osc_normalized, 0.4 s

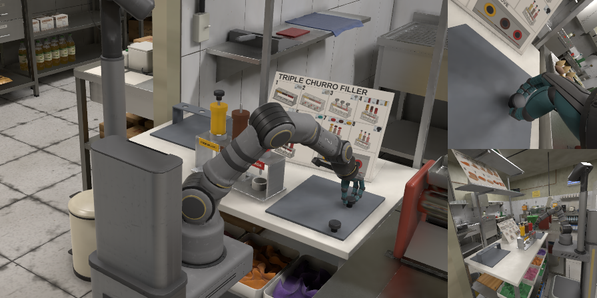R 525 -204 34, 0 0 -100, 97 -23 0, 29, tips 13 18 105, 20 60 105, 5 60 105. Base. Camera -981 -808 890, 74 53 -41, 59 -81 3

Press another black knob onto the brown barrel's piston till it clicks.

[0.000, 0.000, 0.000, 0.000, 0.000, 0.000, 0.69, 0.002, 0.034, -0.009, -0.004, -0.033, -0.004, 0.000, -0.033, -0.006, 0.000, 0.000, 0.000]
